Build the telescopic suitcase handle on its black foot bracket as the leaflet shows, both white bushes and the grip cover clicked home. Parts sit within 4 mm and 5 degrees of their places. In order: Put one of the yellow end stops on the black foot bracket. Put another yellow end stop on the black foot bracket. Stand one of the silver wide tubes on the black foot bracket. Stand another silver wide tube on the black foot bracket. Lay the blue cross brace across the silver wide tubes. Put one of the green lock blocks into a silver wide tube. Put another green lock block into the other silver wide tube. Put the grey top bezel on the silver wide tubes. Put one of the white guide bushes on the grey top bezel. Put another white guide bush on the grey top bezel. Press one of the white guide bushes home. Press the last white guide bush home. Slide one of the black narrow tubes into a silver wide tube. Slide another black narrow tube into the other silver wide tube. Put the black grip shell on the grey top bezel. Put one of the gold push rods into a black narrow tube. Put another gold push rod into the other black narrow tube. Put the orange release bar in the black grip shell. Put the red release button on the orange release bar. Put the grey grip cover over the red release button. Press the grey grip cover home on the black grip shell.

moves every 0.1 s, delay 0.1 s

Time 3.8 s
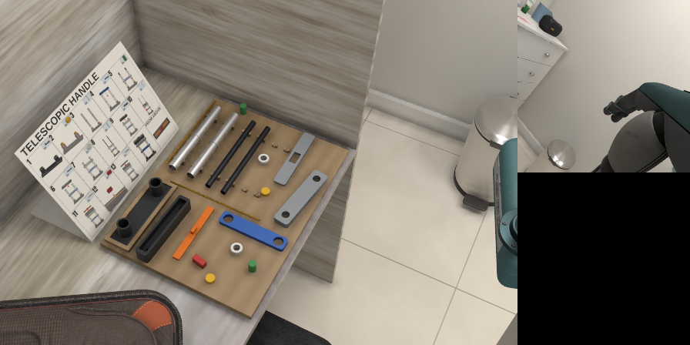C551 R657794485505588546519453586096t515488623i521606624m504606625e662698498

B500500457
B500500465
B500500474
B500500483
R499500500
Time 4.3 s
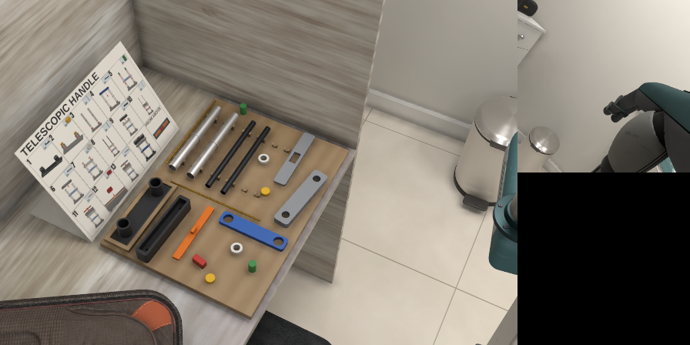C551 R668794483511588545530453583096t515488623i521606624m504606625e676698494

B501500501
B504500510
B508500518
B511500527
R500500501500500500500 B515500535
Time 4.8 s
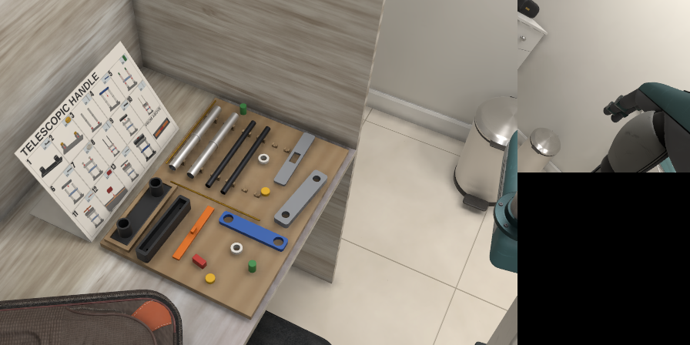C551 R667794485510588546529453584096t515488623i521606624m504606625e675698496

B518501543
B521501550
B524501557
R499500500 B527502562
B529502569
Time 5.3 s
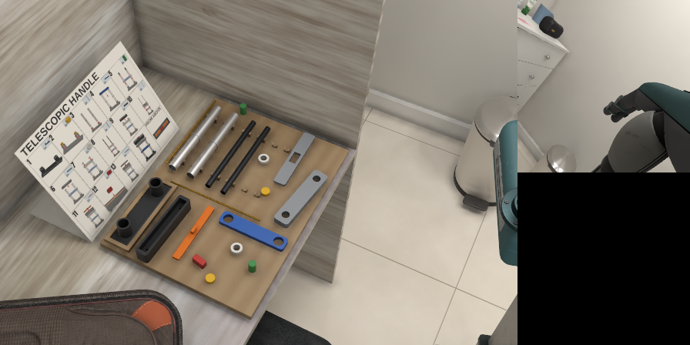C551 R655794498502588547514453587096t515488623i521606624m504606625e662698509

B531502573
B533502576
R500500500500500500500 B535503582
B536503585
B537503587
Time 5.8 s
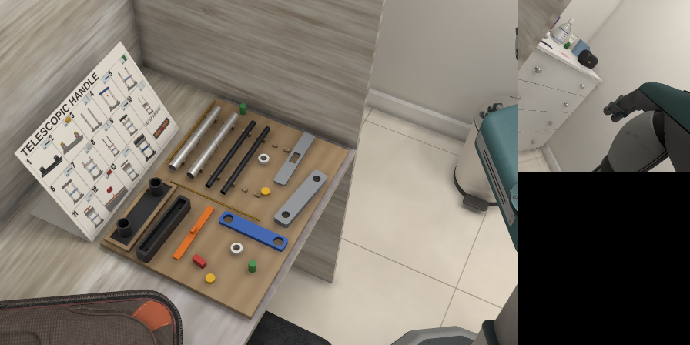C551 R631794513489588546489453588096t515488623i521606624m504606625e636698525

R499500500 B537503586
B538503589
B538503587
B537503587
B536503585
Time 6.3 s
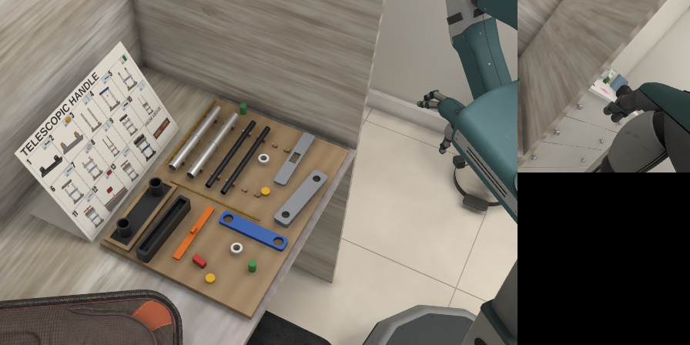C551 R600794521475588540463453580096t515488623i521606624m504606625e601698534

B535503582
B534503578
B532503574
B530502568
B527502562
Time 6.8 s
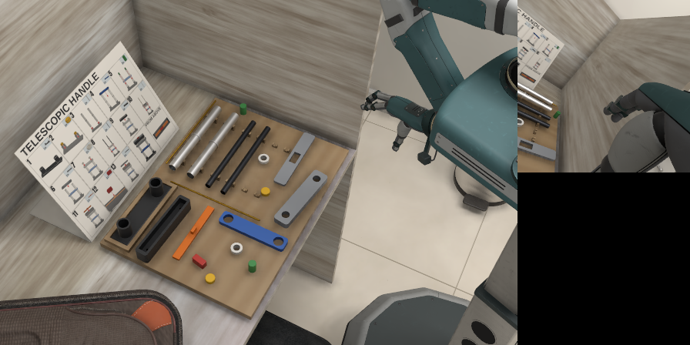C551 R571794521465588531441453566096t515488623i521606624m504606625e568698533

B525502557
B522502552
B519501543
B515501536
R501500500 B512501528
